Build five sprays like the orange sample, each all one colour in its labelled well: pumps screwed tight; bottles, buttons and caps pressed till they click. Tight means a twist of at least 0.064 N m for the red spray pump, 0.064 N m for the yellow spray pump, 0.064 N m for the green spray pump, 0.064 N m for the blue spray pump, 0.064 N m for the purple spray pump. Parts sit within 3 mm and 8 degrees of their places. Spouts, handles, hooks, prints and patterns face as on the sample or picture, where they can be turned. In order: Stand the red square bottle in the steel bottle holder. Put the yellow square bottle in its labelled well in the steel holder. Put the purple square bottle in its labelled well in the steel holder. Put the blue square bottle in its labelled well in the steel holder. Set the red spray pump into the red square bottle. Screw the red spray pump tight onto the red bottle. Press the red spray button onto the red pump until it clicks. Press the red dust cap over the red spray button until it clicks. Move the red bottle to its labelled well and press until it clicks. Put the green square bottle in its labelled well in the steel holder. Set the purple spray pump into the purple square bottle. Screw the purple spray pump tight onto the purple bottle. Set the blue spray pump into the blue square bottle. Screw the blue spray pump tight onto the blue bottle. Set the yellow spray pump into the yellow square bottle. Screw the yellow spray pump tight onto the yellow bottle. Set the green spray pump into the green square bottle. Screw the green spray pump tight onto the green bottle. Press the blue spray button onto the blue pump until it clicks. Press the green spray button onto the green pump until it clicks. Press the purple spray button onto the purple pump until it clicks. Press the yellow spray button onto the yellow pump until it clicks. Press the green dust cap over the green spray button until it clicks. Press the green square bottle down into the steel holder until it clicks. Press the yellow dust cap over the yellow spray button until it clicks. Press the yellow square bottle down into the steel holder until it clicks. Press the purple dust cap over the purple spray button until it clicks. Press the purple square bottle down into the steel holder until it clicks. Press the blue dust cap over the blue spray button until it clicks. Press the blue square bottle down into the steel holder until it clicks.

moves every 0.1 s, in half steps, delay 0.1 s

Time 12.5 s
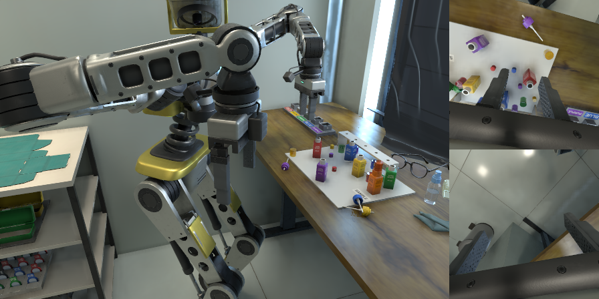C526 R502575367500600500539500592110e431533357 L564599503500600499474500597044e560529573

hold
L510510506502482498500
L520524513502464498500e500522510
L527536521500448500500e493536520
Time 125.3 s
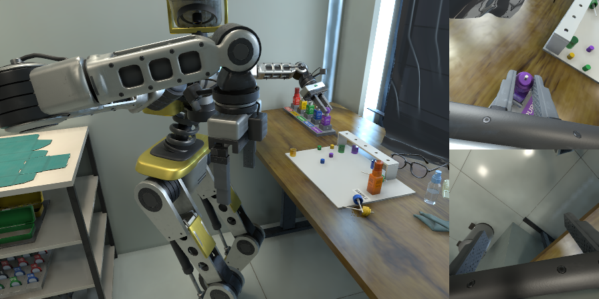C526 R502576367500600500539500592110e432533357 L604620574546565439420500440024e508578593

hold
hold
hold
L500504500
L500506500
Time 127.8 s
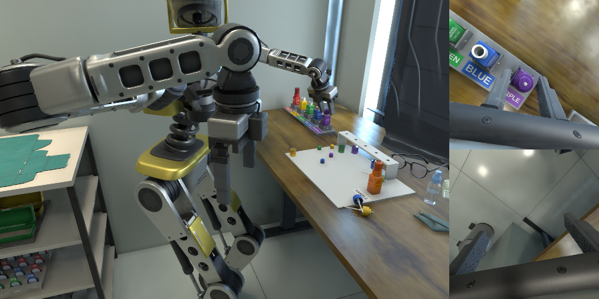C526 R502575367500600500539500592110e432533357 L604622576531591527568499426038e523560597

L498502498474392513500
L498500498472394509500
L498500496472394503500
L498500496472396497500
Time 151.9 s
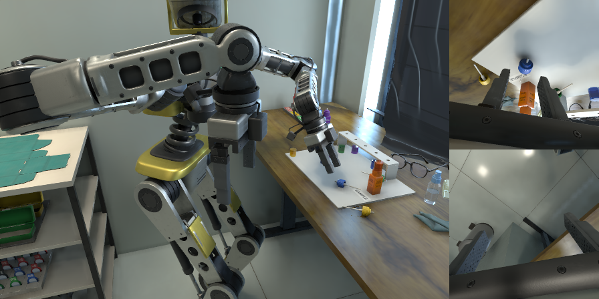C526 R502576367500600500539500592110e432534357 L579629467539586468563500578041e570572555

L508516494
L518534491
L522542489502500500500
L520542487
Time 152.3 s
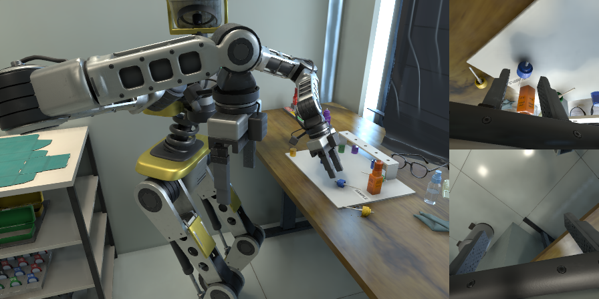C526 R502576367500600500539500592110e432534357 L582633466539587469562500578041e570574554

L516540489
L510534490
L506520494
hold
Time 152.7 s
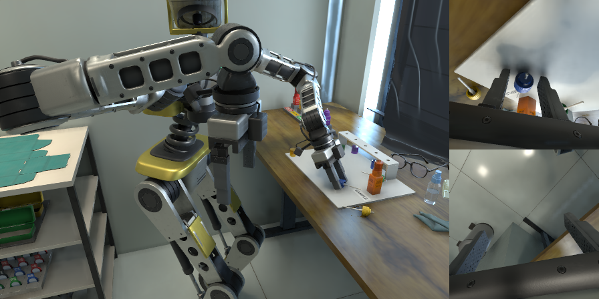C526 R502575367500600500539500592110e432534357 L585641463539587469562500578041e570577550

hold
L500504500500500500460
hold
hold
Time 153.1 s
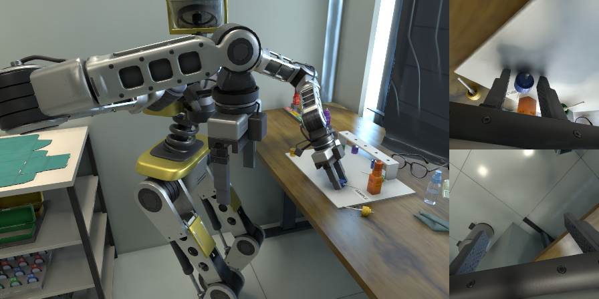C526 R502576367500600500539500592110e432534357 L585641463539587469563500578026e570577550

hold
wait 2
L502480504500498500500
L502456514502492504500
L505444546508472512500
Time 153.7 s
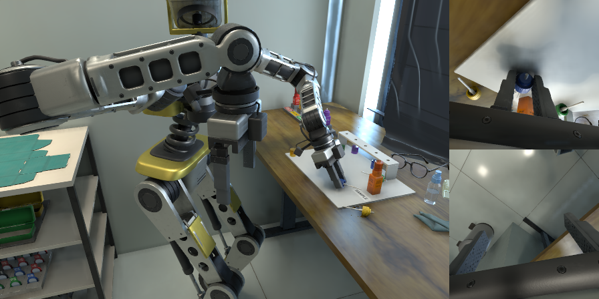C526 R502576367500600500539500592110e432534357 L585640463539587469562500578024e570577551

L507448584513450522500
L507454610515436532500
L506460622513428538500
L504464626509424542500
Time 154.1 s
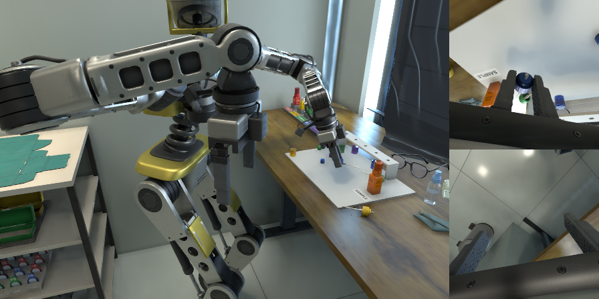C526 R502576367500600500539500592110e432534357 L586628479532594487534501594024e570569558

L504464626503424542500
L504462622497424542500
L502462618491424542500
L504462614485424540500
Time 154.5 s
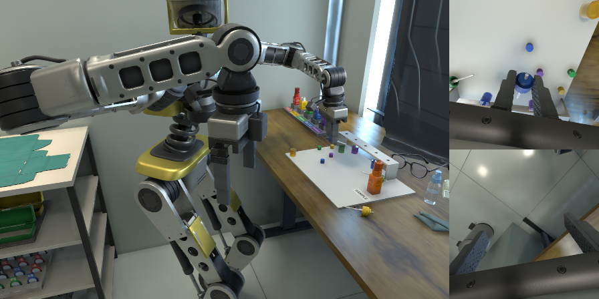C526 R502576367500600500539500592110e432534357 L587620506504600500478501597024e561561574

L506462612481424537500
L509460608475426533500
L509460606469426529500
L513464604465426523500
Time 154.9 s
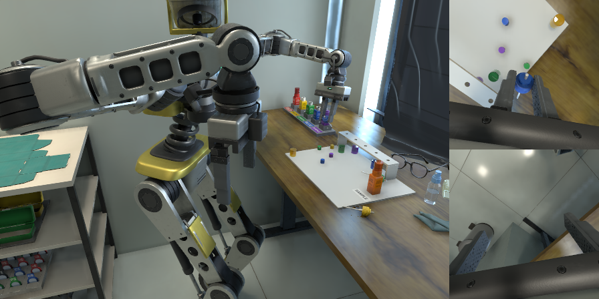C526 R502576367500600500539500592110e432534357 L588612531481596480428500569024e545551589

L517468605463426519500
L521476605462426513500
L523484607460426507500
L525490609458424501500e448488514
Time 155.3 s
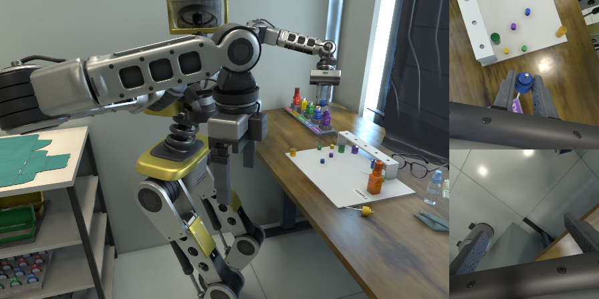C526 R502576367500600500539500592110e432534357 L591605554490583445402501519024e528541597

L529494609458426497500e458500511
L529498603462430491500
L525502597468438489500
L520500579476450489500
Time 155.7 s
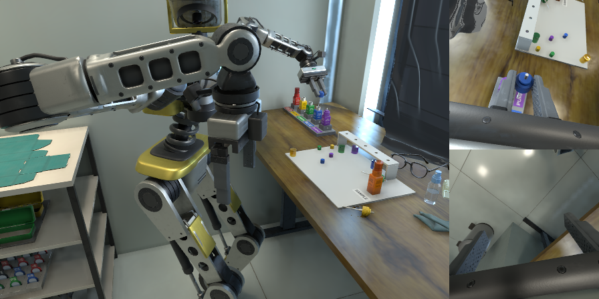C526 R502576367500600500539500592110e432533357 L597604578528562427407500465024e519540599

L514500554484464489500
L507500528492482494500
hold
L502500498
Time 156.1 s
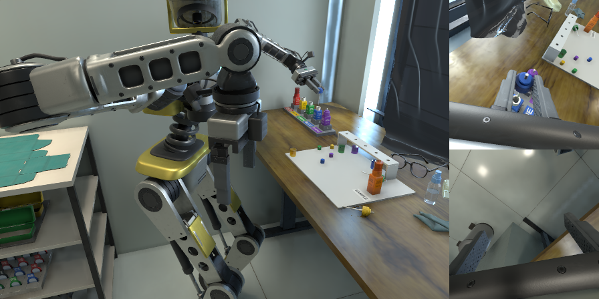C526 R502576367500600500539500592110e432533357 L600604591552550431420500440024e515541599

hold
hold
hold
L500518498
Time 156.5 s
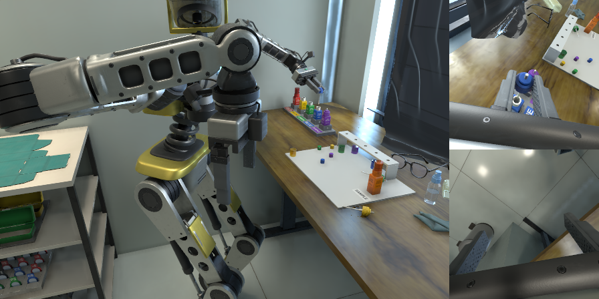C526 R502576367500600500539500592110e432533357 L600604591552550431420500440024e516541599

L500538498502500502500
L500548498
L500548500
L500544500
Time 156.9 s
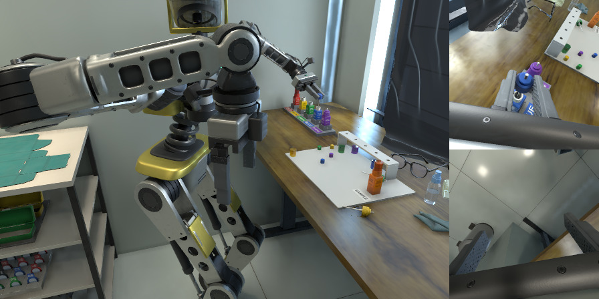C526 R502576367500600500539500592110e432533357 L600612591551551431420500440024e519543599

L500538500
L500524500
L500514500
L500508500
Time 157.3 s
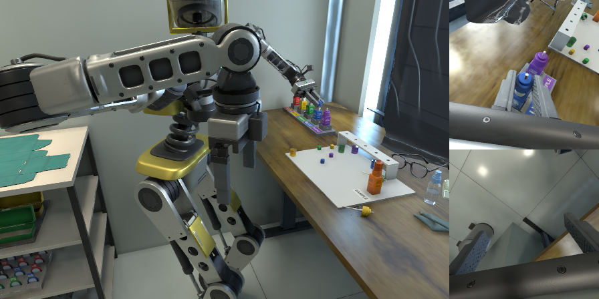C526 R502576367500600500539500592110e432533357 L600618591552551431420500440024e524546598

L500506500
L500508500
L500510500
hold
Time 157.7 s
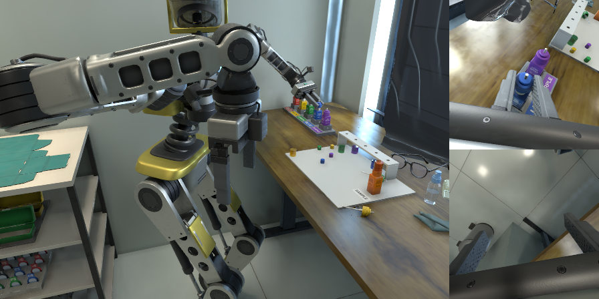C526 R502576367500600500539500592110e432533357 L600620591551551431420500440024e525547598

hold
hold
L500504500
L500508500
hold
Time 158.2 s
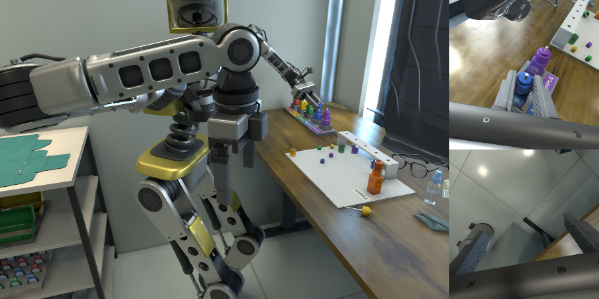C526 R502576367500600500539500592110e432533357 L600621591551551431420500440024e526547598

L500502500500498500514
hold
hold
hold
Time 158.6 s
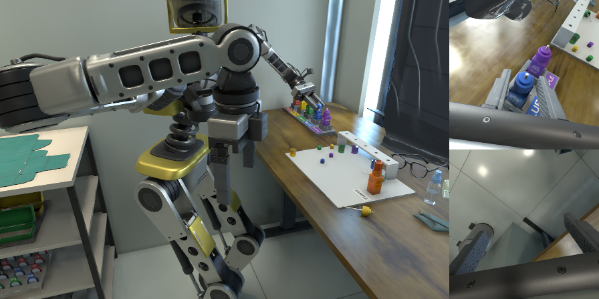C526 R502576367500600500539500592110e432533357 L600622591552551431420500440038e526547598

L500500500502496502500
L500502502508472508500
L502502504512444512500
L502498504513426516500
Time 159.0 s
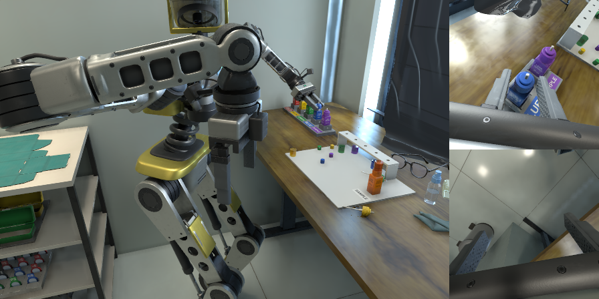C526 R502576367500600500539500592110e432533357 L600622591559555441430499429038e522545599

L502500504513418520500
L502500506509414524500
L502500506505408526500
L500502506501404528500
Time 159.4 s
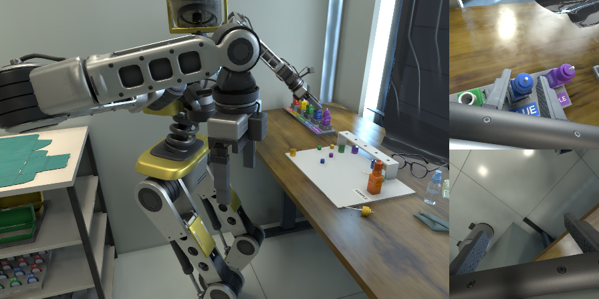C526 R502576367500600500539500592110e432533357 L601622592571569488485499401038e509535599

L498504506497400530500e556488490
L496504506491398530500
L492504504485398528500
L492502504479398525500
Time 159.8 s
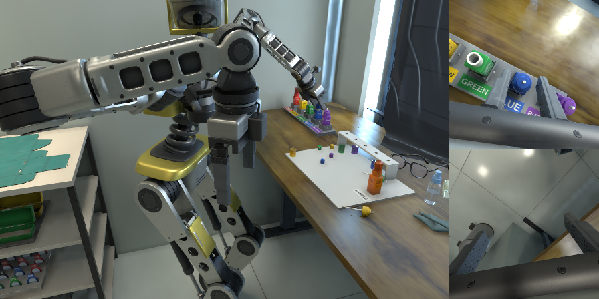C526 R502576367500600500539500592110e432534357 L601622593546583530557499418038e520532597

L494502502475400521500
L494502500474400515500
L496500498472398509500
L496500498470398503500
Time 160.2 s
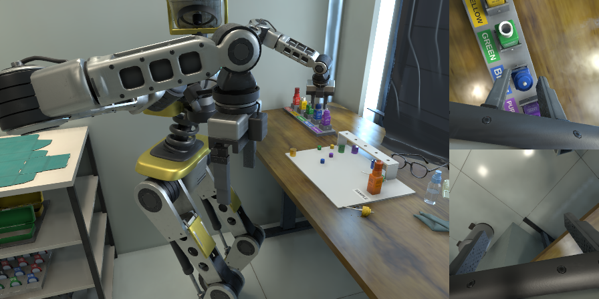C526 R502576367500600500539500592110e432534357 L599623593507594533598499481038e531542596

L498500498470400497500
L500500500472402491500
L500500500474404487500
L500500500480418485500
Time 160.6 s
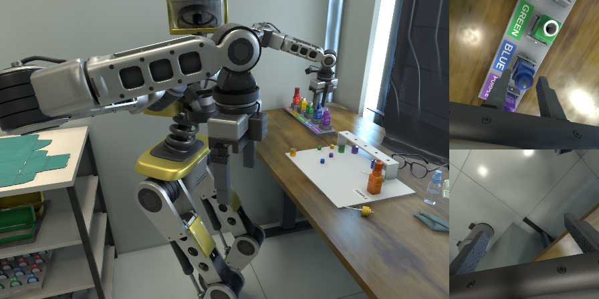C526 R502576367500600500539500592110e432534357 L599623592494599510585500553038e535545594

L500500498486440488500
L500500500492462492482
L500500500498482496500
hold
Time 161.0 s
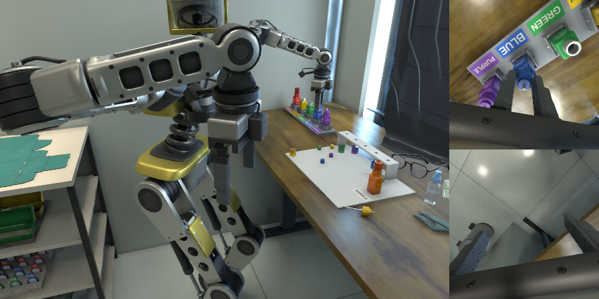C526 R502576367500600500539500592110e432534357 L599623592500600500557500582024e532542595

hold
L500500500500522500500
L500502500500566500500
L500502500500598500500
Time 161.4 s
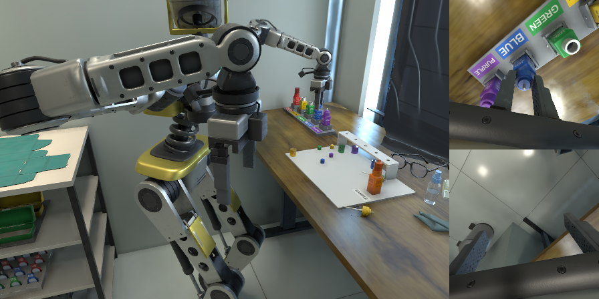C526 R502576367500600500539500592110e432534357 L599623592500600500566500575024e532542596

L500502500500608500500
L502502500500610500500
L502502500500610500500e498506502
L500502500500610498500
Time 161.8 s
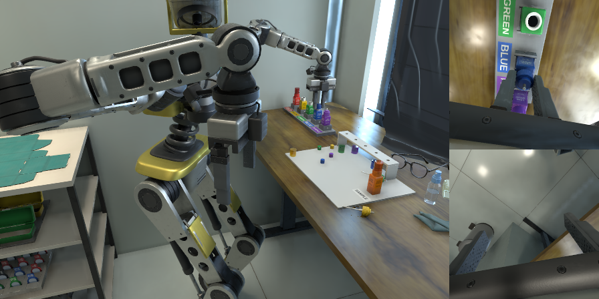C526 R502576367500600500539500592110e432534357 L599623592499600500600501504024e532542595

L500502500500610498500
L502502500500610500500
L502502500500610500500
L502502500500610500500
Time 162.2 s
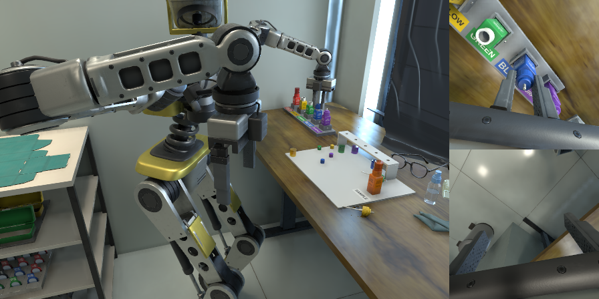C526 R502576367500600500539500592110e432534357 L599623592499600500571501429024e532543596

L502502500498610498500
L502502500498600498500
L500502500500560500500e496508504
L500502498500520500500
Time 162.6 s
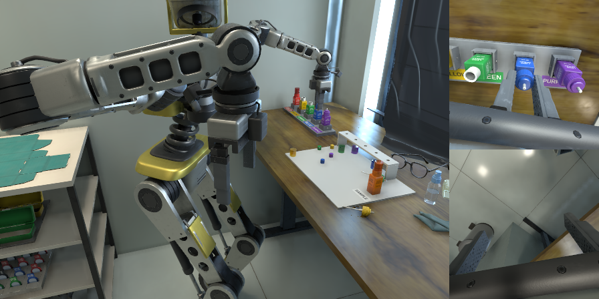C526 R502576367500600500539500592110e432534357 L599623592500600500504500400024e532543596

hold
hold
L500502500500500500510
hold
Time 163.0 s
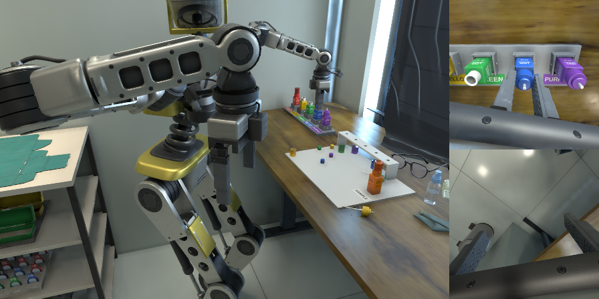C526 R502576367500600500539500592110e432534357 L599623592500600501500501400025e531544596

hold
L500500500
L500500500500494500500
L500500500500480500500
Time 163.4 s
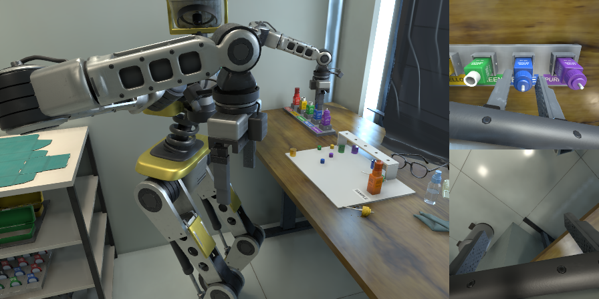C526 R502576367500600500539500592110e432534357 L599623592500600500501500400034e531544596

L500500502498458500500
L500500502498426500500
L500500500500402500500
L500500500500394500500
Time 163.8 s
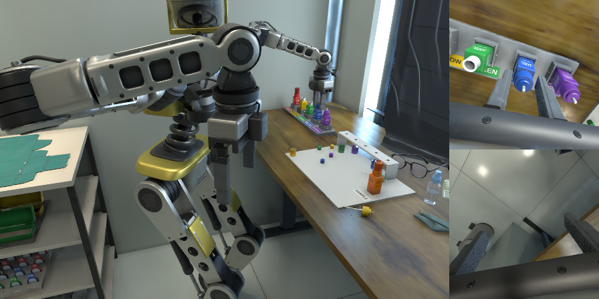C526 R502576367500600500539500592110e432534357 L599623592500600500541500409034e531544596

L500500500500394500500
L500500500500394500500
L500500500500394500500
L500500500500394500500
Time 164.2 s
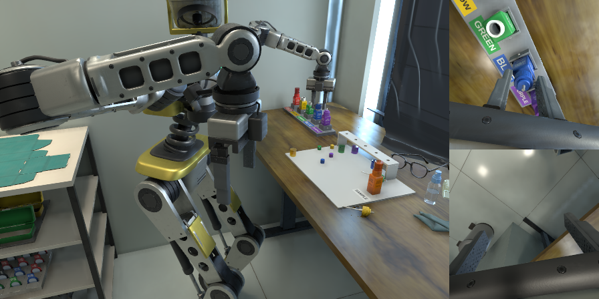C526 R502576367500600500539500592110e432534357 L599623592500600500594500466034e531543596

L500500500500394500500
L500500500500394500500
L500500500500394500500
L500500500500392500500
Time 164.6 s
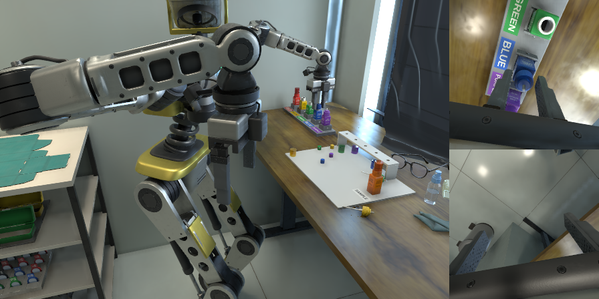C526 R502576367500600500539500592110e432534357 L599623592500600500590500543034e531543596

L500500500500392500500
L500500500500394500500
L500500500500394500500
L500500500500394500500
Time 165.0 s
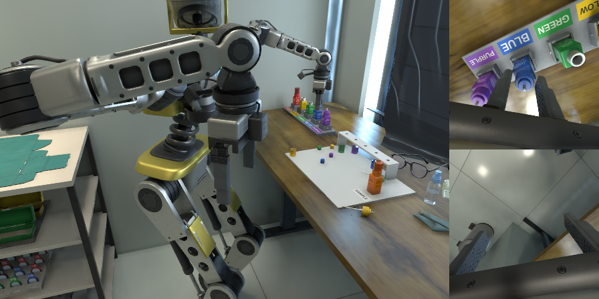C526 R502576367500600500539500592110e432534357 L599623592500600500531500595034e532542596

L500500500498394500500e498504502
L500500500498394500500
L500500500500394500500
L500502500500392500500
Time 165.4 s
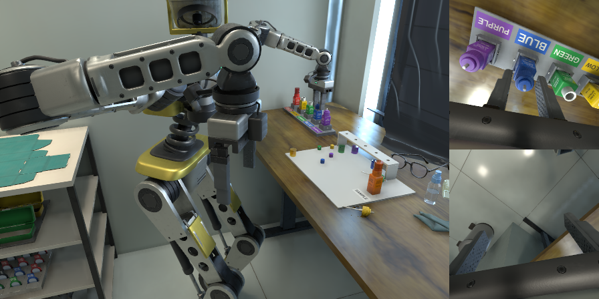C526 R502576367500600500539500592110e432534357 L599623592500600500454500589034e531543596

L500502500500404500500
L500500500500434500500
L500500500500464500500
L500500500500484500500
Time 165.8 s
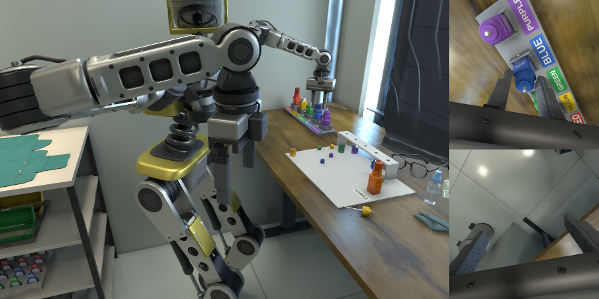C526 R502576367500600500539500592110e432534357 L599623592500600500412500547034e532543596

hold
hold
L500500500500502500486
hold
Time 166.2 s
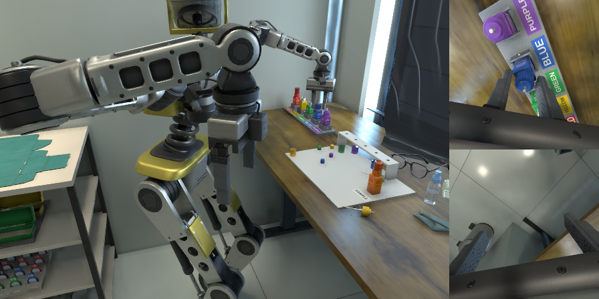C526 R502576367500600500539500592110e432534357 L599623592500600500410500543034e532543596

hold
hold
L500500500500516500500
L500500500500556500500
L500502500500590500500
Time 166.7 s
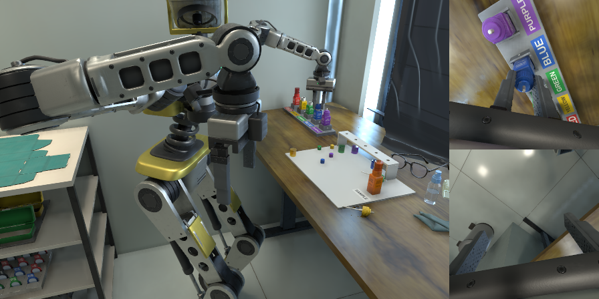C526 R502576367500600500539500592110e432534357 L599623592500600500412500548024e532543596

L500502500500602500500
L500502500500604500500
L500502500500604500500
L500502500502606500500
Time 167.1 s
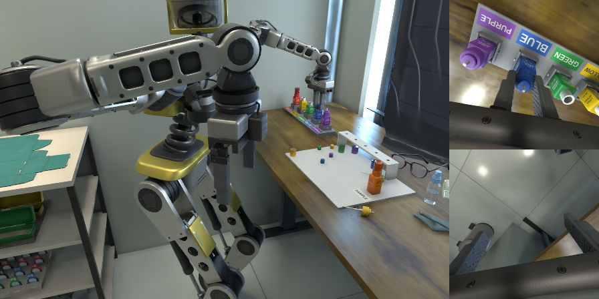C526 R502576367500600500539500592110e432534357 L599624592500600500465500594024e532543596

L500502500502606500500
L502502500500604500500
L502502502500604500500e498510504
L502502500500606498500
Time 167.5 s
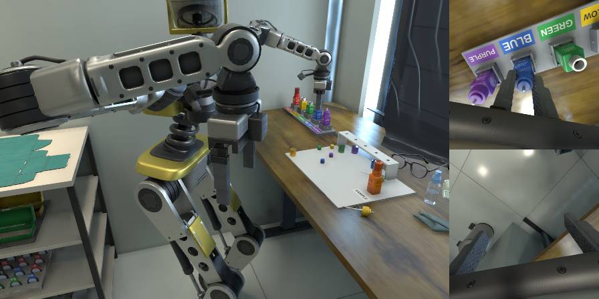C526 R502576367500600500539500592110e432534357 L599624592500600500542500591024e532543595

L502502500500606498500
L500502500500604500500
L500502500500604500500
L500502500500604500500
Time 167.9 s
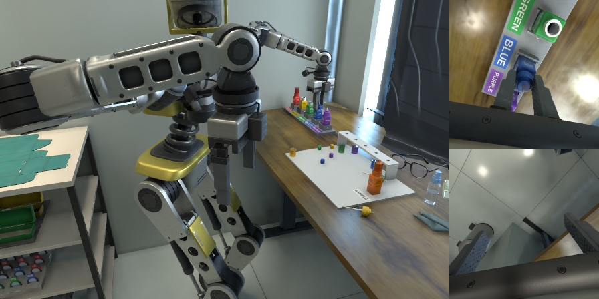C526 R502576367500600500539500592110e432534357 L599624592500600500594500534024e532544596

L500502500500606498500
L500502500500606498500
L502502500500604500500
L502502500500604500500
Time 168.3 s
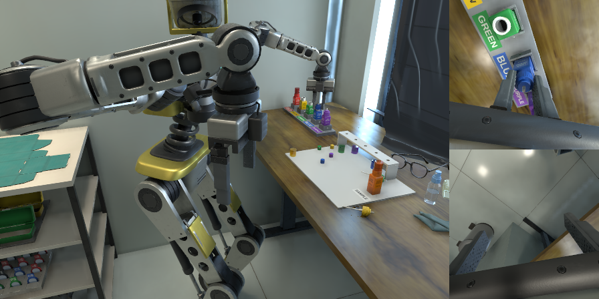C526 R502576367500600500539500592110e432534357 L599624592500600500590500457024e531543596

L502502500500604498500
L500502500500588498500
L500502500500550500500
hold
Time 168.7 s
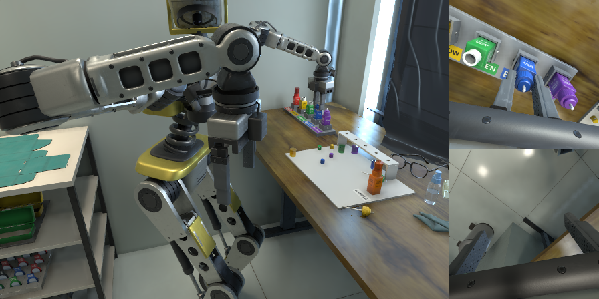C526 R502576367500600500539500592110e432534357 L599624592500600500539500408024e532543596

hold
L500502500500500500510
hold
hold
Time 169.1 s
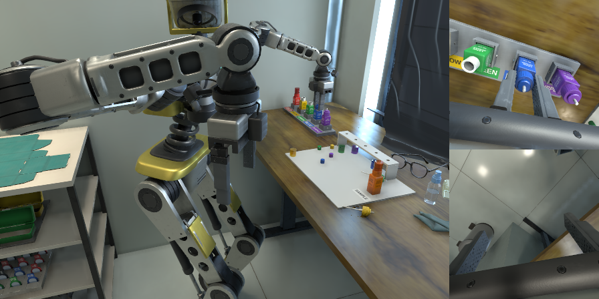C526 R502576367500600500539500592110e432534357 L599624592500600500532500405026e532543596

hold
L500498500500498498500
L500500500500486498500
L500500500500470500500
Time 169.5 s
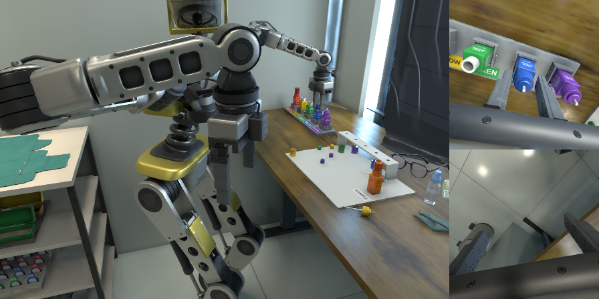C526 R502576367500600500539500592110e432534357 L599624592501600500533500406034e532543596

L500500500500440502500
L500500500500410500500
L500500500500396500500
L500498500500392500500
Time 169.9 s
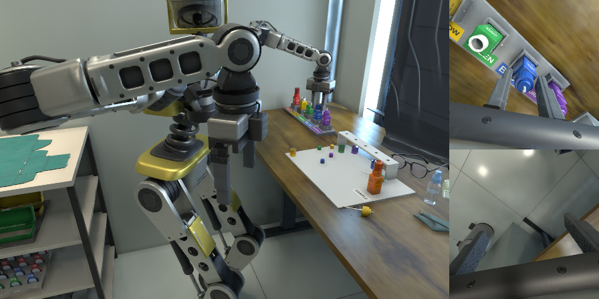C526 R502576367500600500539500592110e432534357 L599624592500600500576500435034e532543596

L502500500500392500500
L500500500500392500500
L500500500500390500500
L500498500500390500500
